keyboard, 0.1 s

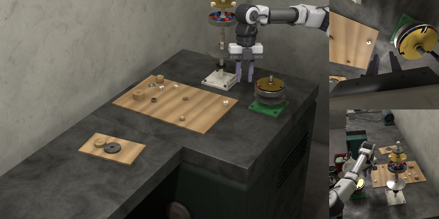R 250 876 1617, -3 98 -19, 100 3 2, 29. Base. Camera 1856, -2 52 85, 100 3 0

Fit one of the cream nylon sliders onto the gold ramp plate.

> a12 f14 i2 q1
